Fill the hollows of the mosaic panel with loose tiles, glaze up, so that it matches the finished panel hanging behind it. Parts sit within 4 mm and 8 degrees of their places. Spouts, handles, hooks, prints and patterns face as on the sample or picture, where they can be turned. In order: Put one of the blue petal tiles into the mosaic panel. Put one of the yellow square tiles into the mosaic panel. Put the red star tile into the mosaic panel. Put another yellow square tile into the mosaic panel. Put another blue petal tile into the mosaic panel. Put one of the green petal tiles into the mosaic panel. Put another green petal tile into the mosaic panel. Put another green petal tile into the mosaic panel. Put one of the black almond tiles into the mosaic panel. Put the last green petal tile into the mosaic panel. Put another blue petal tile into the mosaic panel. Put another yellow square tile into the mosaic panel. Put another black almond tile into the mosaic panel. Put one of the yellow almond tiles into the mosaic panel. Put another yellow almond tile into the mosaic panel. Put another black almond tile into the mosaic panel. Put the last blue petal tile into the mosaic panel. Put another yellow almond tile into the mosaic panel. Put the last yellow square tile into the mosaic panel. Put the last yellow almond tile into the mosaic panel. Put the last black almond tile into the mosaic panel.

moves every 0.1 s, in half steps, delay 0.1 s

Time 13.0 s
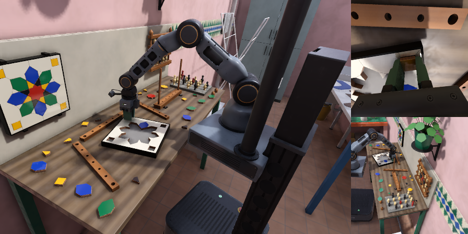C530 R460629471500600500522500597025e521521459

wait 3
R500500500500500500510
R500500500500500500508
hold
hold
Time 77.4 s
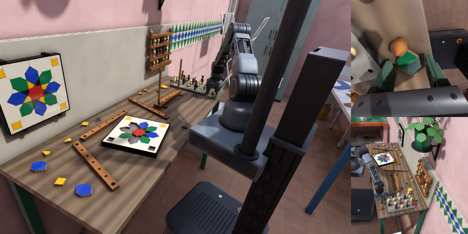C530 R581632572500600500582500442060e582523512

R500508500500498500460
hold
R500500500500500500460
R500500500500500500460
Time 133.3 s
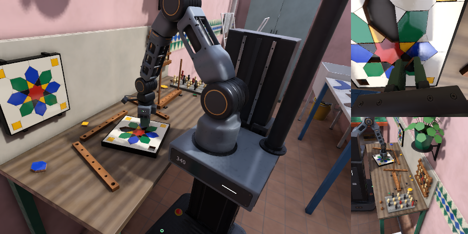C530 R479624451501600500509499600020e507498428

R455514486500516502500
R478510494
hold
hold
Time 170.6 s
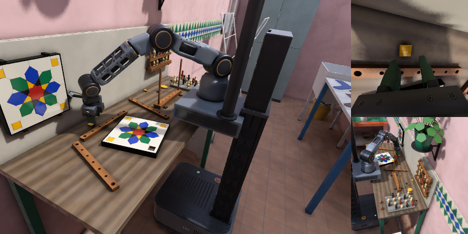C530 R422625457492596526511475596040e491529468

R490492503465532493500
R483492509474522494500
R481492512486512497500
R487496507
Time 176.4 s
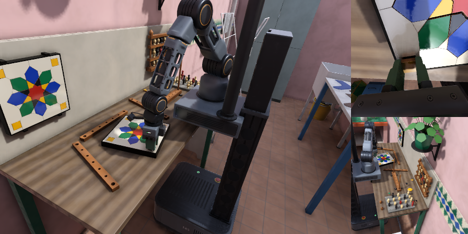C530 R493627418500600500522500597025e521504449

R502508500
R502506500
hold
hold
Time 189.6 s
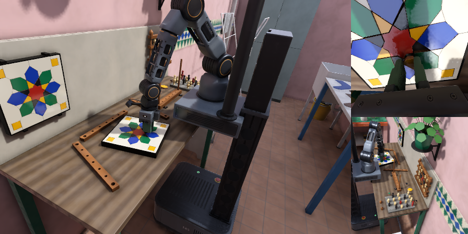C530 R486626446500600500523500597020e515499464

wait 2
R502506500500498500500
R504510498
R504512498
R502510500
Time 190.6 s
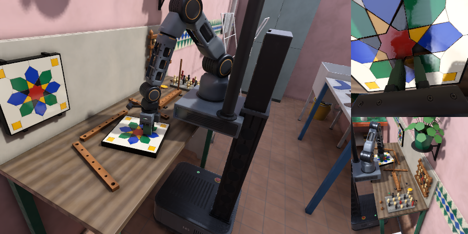C530 R487629446500600500522500598020e513501463

hold
hold
hold
R500500500500500500510
R500500500500500500508
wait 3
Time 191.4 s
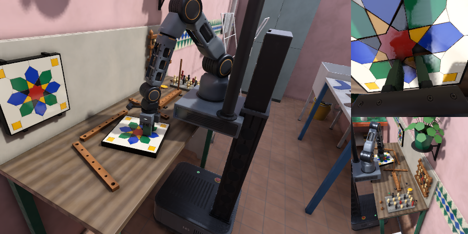C530 R487629446500600500522500598030e513501463

hold
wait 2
R498482504
R493464511500504500500
R477452536500514502500
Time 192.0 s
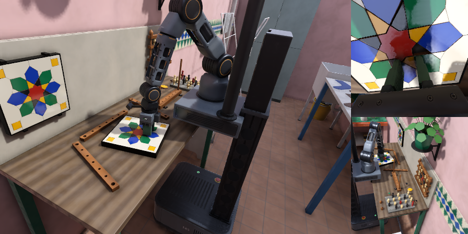C530 R486627446500600500522500597028e515498465

R460450563500524500513
R448456584500532500500
R445468593500540500500
R447478600500546500500
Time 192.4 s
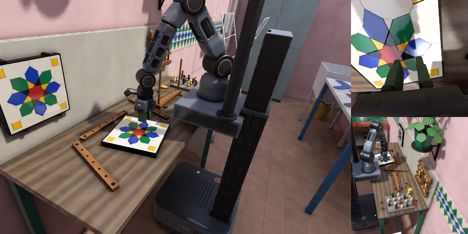C530 R479618458500600500538500593028e516494474

R449482602500550500500
R457486603502552500500
R464488605502554500500
R476488608500554500500
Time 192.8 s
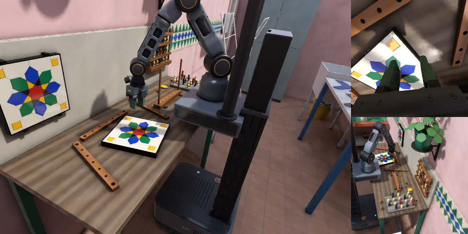C530 R468614479500600499568500573041e514493486

R486488609500554500500
R498490612502552500500
R508492613502548500500
R522492614502542500500
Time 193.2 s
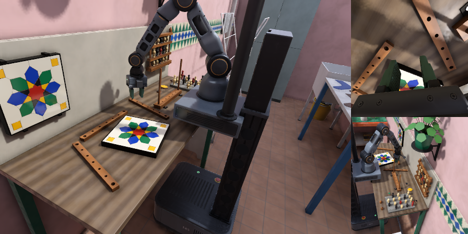C530 R465611505500600499593500537041e515493501

R534492615502538500500
R544492614502532500500
R552494615500526500500
R556496615500518500500
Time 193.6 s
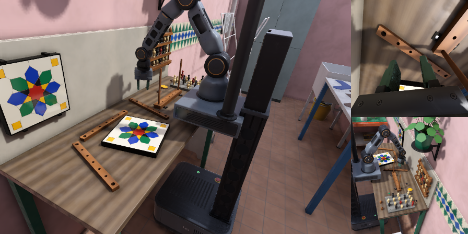C530 R472609530500600499599501511041e520491512

R558498616502510500500
R558498616
R558498618502502498500
R558500618
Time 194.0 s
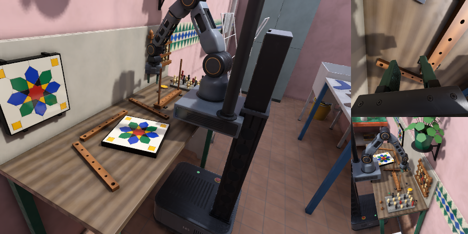C530 R484608555499600499600501504041e526492523

R560500616
R560500616
R560500616
R558500616
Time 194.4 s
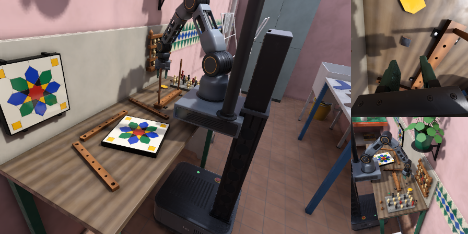C530 R497608579499600499600501503041e531496535

R558498616502494498500
R556498615502484498500
R554500611500474500500
R547504599500456500500
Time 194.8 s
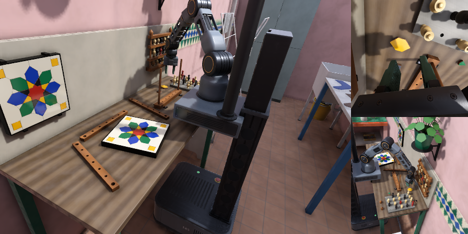C530 R507607601500600500600500509041e535502544

R540504588502436498500
R531506575502422498500
R524506564502414498500
R515508554502414500500
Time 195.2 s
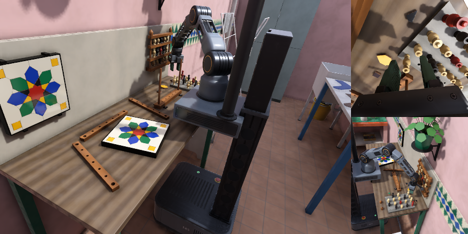C530 R516608622500600499582501557041e540514556

R508506543500420500500
R505506529500438500500
R504504518502460500500
R501502508502480500500
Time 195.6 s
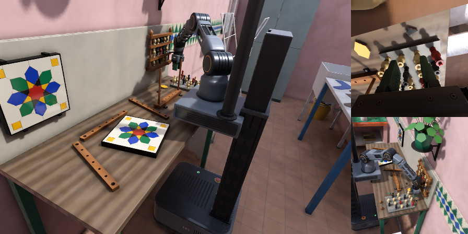C530 R518610631500600499543501590041e540520560

hold
hold
hold
hold
hold
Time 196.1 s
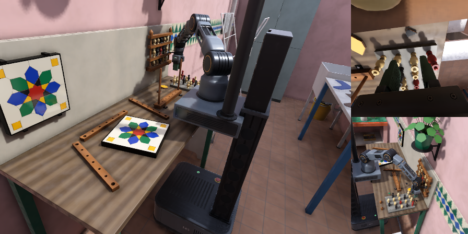C530 R518610631500600500538500593041e540520560

R500504504500498500500
R497512508502494502500
R495522512502490504500
R493526513502488504500
R491532513502490504500
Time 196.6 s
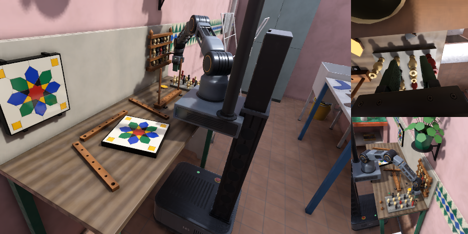C530 R518613633498600500533500594041e540524562

R491536511502492504500
R493538509
R495540508502498502500
R494542503
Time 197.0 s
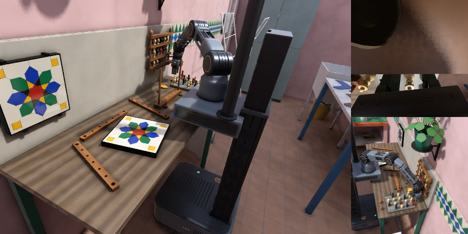C530 R516621636495600501528500596041e539531564

R494542501
R496540502
R496538502
R498530500
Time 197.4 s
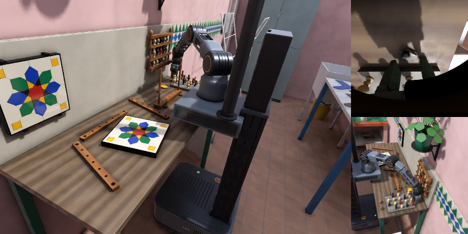C530 R515629636495600501528500596041e539536566

R498522500
R500510500
hold
R500500500
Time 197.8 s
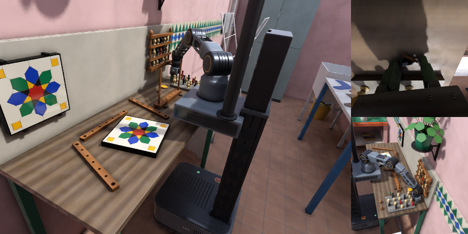C530 R515634636495600501528500596041e538540567

R500500500500500500460
hold
hold
hold
hold
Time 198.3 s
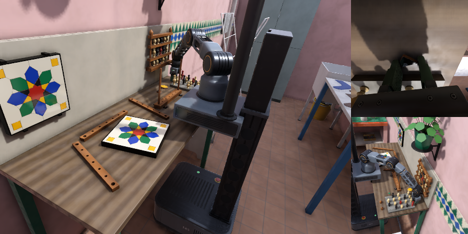C530 R515634636495600501528500596030e538540567

hold
hold
hold
R500488500
R500474500
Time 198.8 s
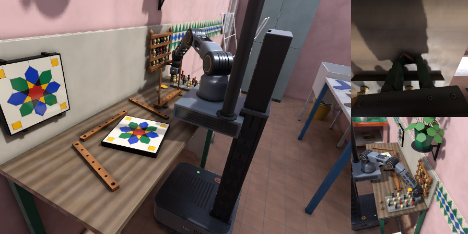C530 R515634636495600501528500596028e538540567

R504458498
R506446497
R509440495
R511438493498502500500
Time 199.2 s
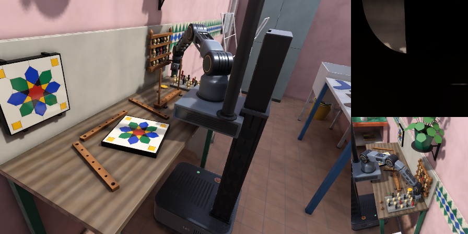C530 R516622636495600502528500596028e539530564

R511442489498510500500
R509450485500518500500
R507464487500518500500
R505476490500514500500
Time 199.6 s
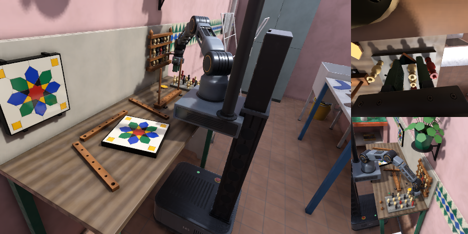C530 R518612633495600502538500593028e541521561

hold
R500496498
R500500500
hold
R500500500500504500500
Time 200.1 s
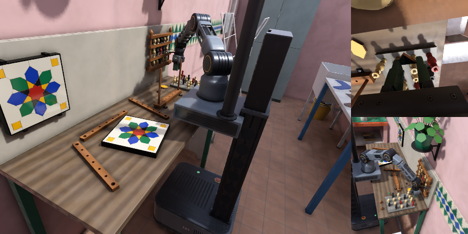C530 R518610632495600502540500591028e541520560

R499498494500514500500
R497494486498530498500
R495490471498552498500
R490490459498572500500
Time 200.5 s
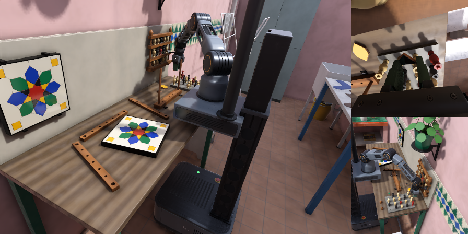C530 R518610631496600502551500586028e541518559

R485490446498582500500
R479492438498584500500
R470494427498580500500
R463498416498572500500
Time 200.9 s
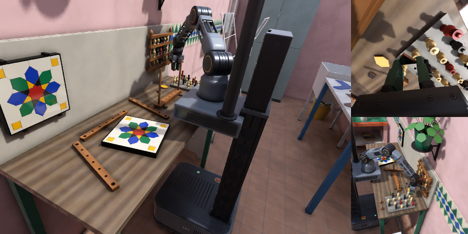C530 R515608620498600503590500545028e539510553

R452502403498552500500
R445504393498532500500
R442506386498516500500
R442508384498508502500
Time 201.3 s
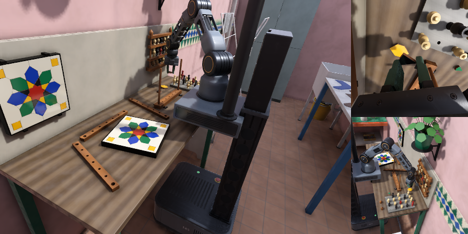C530 R504608596500600503600500505028e533499540

R440508384
R440506384
R440506384500498500500
R440508382
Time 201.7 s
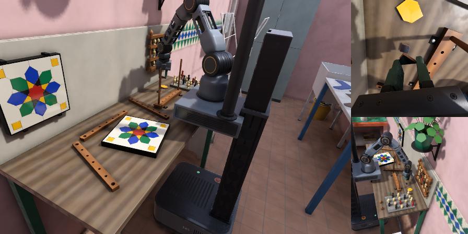C530 R493609574500600502600500502028e529495531

R438508382498498502500
R438508384498496502500
R440508384498494500500
R440508382500492500500
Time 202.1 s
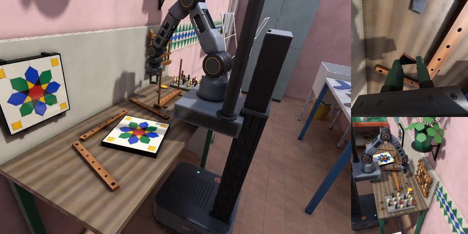C530 R480611545500600503600500504028e520493516

R442510382500484502500
R446510385498474502500
R452512385498466500500
R460512384500462500500
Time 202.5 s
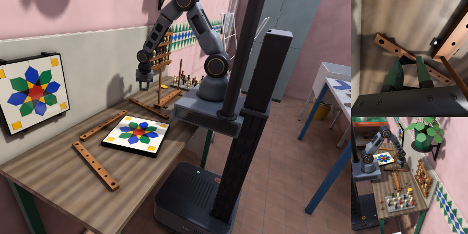C530 R470613524499600503599500516028e515493508

R474512385500454502500
R488510388500446502500
R502510392500442500500
R512512393500440500500
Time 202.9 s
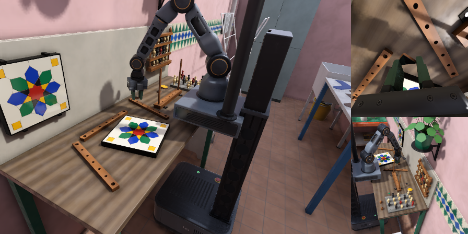C530 R465616496498600503586500552028e512495492

R523514396500438500500
R531512398500438500500
R541514399498440500500
R545516400498444500500
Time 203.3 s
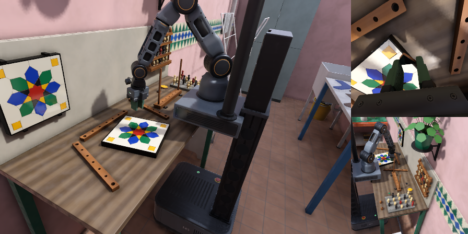C530 R471618474496600503555500584028e513495481

R550524408500452500500
R552530418500460500500
R541530441498472500500
R527524462498484500500
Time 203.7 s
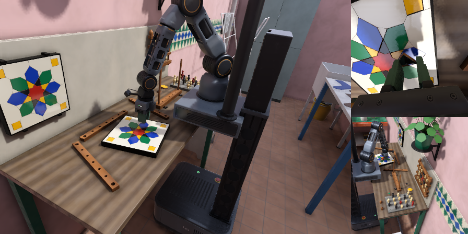C530 R482624456496600502525500597028e515497470

R514512483
R505504494500496498500
hold
R500500500500500500500
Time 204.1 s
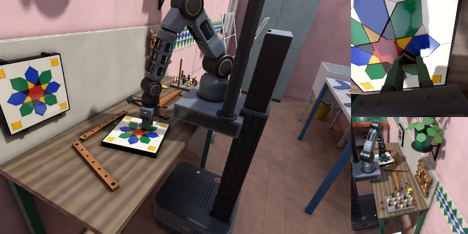C530 R485626453496600501520500598028e514498468

R500500500
hold
hold
R498504500
R500510500
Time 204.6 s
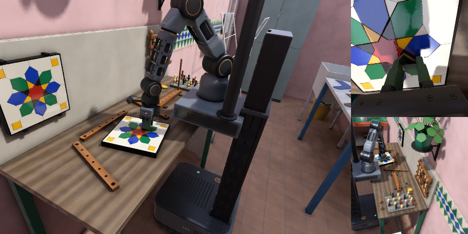C530 R485626453496600501520500598028e514498468

R500512502
R500510500
R500508500
R500506500
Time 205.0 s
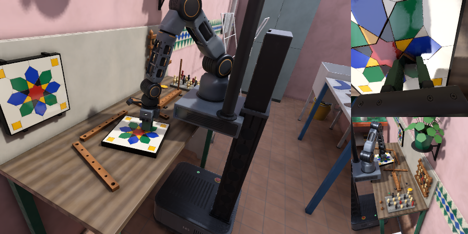C530 R485628453496600501520500598028e513499467

hold
hold
R500500500
hold
R500500500500500500510
R500500500500500500508
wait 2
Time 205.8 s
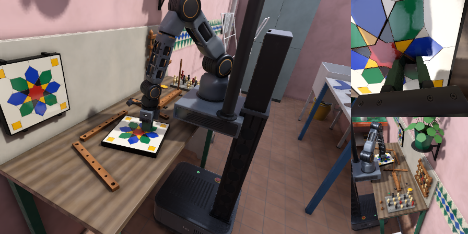C530 R485629453496600501520500598028e512500467

hold
hold
hold
hold
R500486496
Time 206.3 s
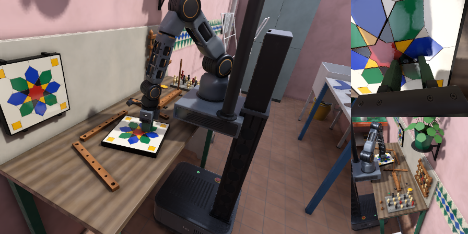C530 R485629453496600501520500598036e512500467

R503468488
R509452467
R515440445500498498500
R521432426498498496500
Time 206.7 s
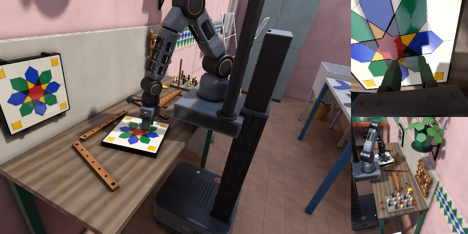C530 R486621448496600501520500598036e520494466

R521426418
R524424414498500496500
R524426414
R521432420
